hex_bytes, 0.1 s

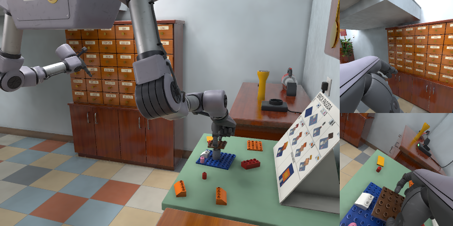R 188 421 994, 0 100 1, 49 -1 87, 34, tips 15 13 115, 24 80 116, 5 45 63, -12 43 56, -28 40 51. L -457 202 1510, 38 75 54, 53 31 -79, 96, tips 15 12 123, 26 -105 124, 5 -106 125, -16 -106 122, -40 -102 103. Base. Camera 496, 0 29 96, 100 1 0

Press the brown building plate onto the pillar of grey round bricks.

80D80582D812814830CC3800800800800800800800800800800800800800800800800800800800800800000800800800800800800800800800800800800800800800800800800
